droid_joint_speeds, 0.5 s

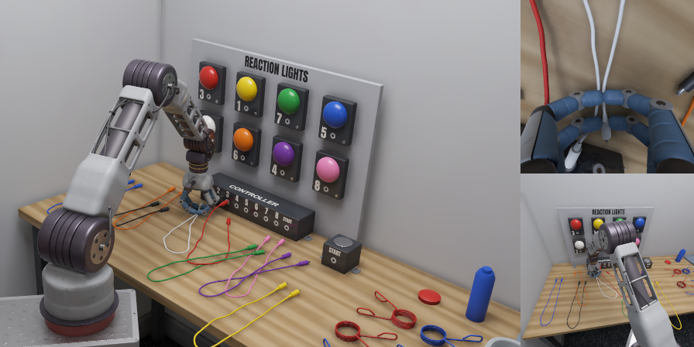R joints 34 42 93 0 44 -96, 820 -342 -1, 1 -1 -100, 46 89 -1, 0, tips 18 -11 129, 18 3 130, -18 8 129, -18 -15 128. Torso joints 301. Base. Camera -925 -73 893, 89 -24 -39, -23 -97 8

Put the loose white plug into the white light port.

[-0.02, -0.15, 0.03, 0.00, 0.02, 0.14, 1.00, 0.000, 0.014, -0.011, 0.000, -0.016, -0.019, 0.000, -0.015, -0.014, 0.000, 0.016, -0.015, 0.000, 0.000, 0.000, 0.000]
